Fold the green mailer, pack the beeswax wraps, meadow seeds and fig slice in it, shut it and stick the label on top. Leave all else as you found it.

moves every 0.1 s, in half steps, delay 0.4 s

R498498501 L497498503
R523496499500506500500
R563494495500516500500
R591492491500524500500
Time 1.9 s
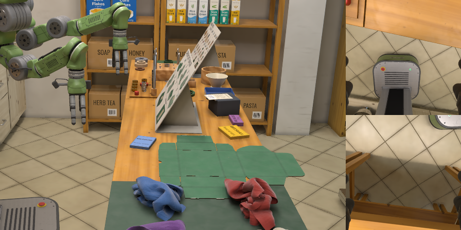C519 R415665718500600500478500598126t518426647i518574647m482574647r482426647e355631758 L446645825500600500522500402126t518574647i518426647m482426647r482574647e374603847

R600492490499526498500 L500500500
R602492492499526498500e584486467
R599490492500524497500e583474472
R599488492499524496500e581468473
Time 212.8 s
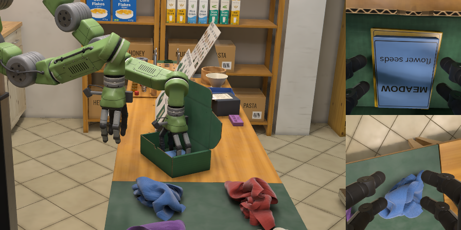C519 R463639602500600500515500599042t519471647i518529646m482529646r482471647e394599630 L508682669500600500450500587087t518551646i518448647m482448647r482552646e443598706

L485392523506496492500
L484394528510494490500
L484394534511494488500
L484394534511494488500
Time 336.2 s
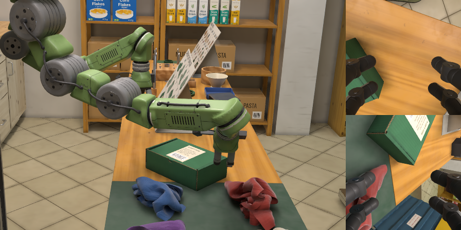C519 R541644595504564577503423564065t519459647i518541647m482541647r482459647e468603577 L476649688501600499469501595066t519541646i518459647m482459647r482541646e404615695

L497500503502500499500
hold
L497498503
R494496502 L497498503
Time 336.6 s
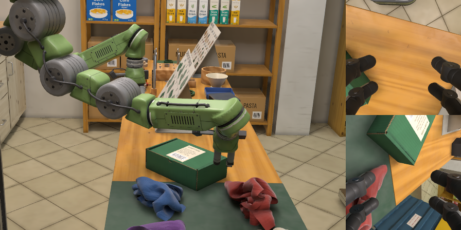C519 R541644595504564577503423564065t519459647i518541647m482541647r482459647e468603577 L471648694499600500474500597066t519541646i518459647m482459647r482541646e399613697

R497496503
hold
hold
hold
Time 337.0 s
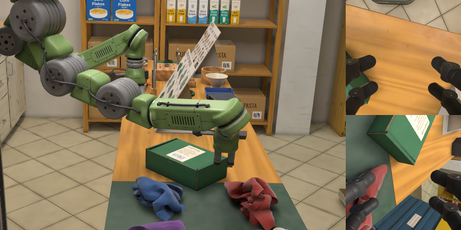C519 R541644595504564577503423564065t519459647i518541647m482541647r482459647e468603577 L471648694500600500474500597066t519541646i518459647m482459647r482541646e399613697

hold
hold
hold
hold
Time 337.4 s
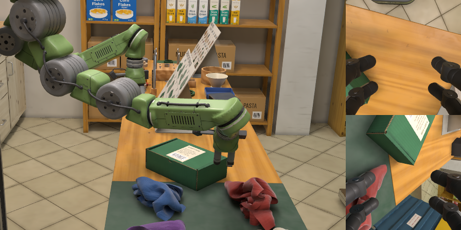C519 R542644595504564577503423564065t519459647i518541647m482541647r482459647e468603577 L471648694500600500474500597066t519541646i518459647m482459647r482541646e399613697

hold
hold
hold
hold
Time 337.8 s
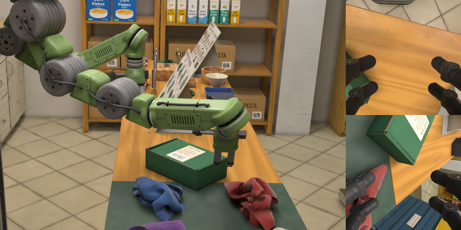C519 R541644595504564577503423564065t519459647i518541647m482541647r482459647e468603577 L471648694500600500474500597066t519541646i518459647m482459647r482541646e399613697

hold
hold
hold
hold
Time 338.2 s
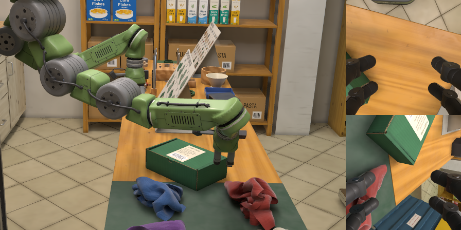C519 R541644595504564577503423564065t519459647i518541647m482541647r482459647e468603577 L471648694500600500474500597066t519541646i518459647m482459647r482541646e399613697

done
